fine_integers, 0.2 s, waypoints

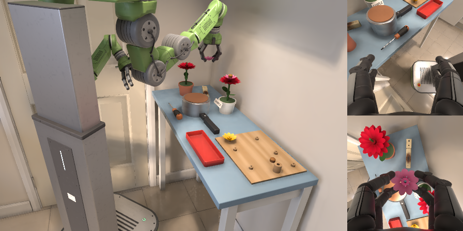R 612 -251 265, 20 16 -97, 53 -85 -3, 40, tips 18 -28 146, 18 28 146, -18 21 145, -18 -21 145. L 365 36 150, -1 -69 -73, -100 0 2, 126, tips 18 74 147, 18 -74 147, -18 -74 147, -18 74 147. Base. Camera -639 -762 644, 76 44 -48, 51 -86 2
61206,-25111,26468,-29033,-8316,-3694,3996,1848,-2828,14632,1842,2768,14624,-1842,2142,14515,-1842,-2127,14518,36468,3631,14997,17837,-17621,6845,12610,1842,7401,14657,1842,-7408,14653,-1842,-7408,14653,-1842,7408,14653,0,0,0

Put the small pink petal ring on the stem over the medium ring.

63032,-19883,25987,-29577,-6164,-4326,2539,1848,-2395,14569,1842,2099,14540,-1842,2173,14505,-1842,-2104,14517,36438,3659,14997,17835,-17619,6852,12610,1842,7402,14656,1842,-7410,14652,-1842,-7410,14652,-1842,7410,14653,12,-9,4
